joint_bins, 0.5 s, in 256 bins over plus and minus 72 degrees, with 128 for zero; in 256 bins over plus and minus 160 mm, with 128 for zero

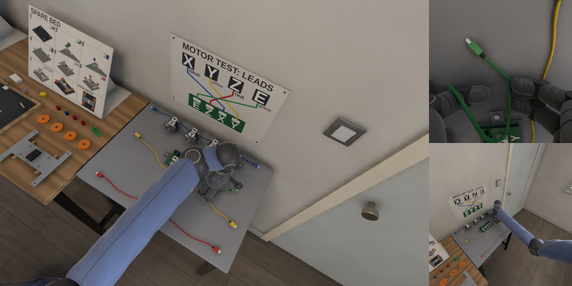R joints 28 10 7 71 42 -98 144, 854 -490 12, 6 -1 -100, -96 27 -6, 28, tips 0 -26 158, 15 24 160, -15 24 160. Torso joints 943. Base. Camera 493 -522 838, 54 12 -83, 43 -89 15

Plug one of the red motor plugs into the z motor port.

129 129 127 128 128 126 128 71 128 124 128 128 132 128 128 132 128 128 128 128 128
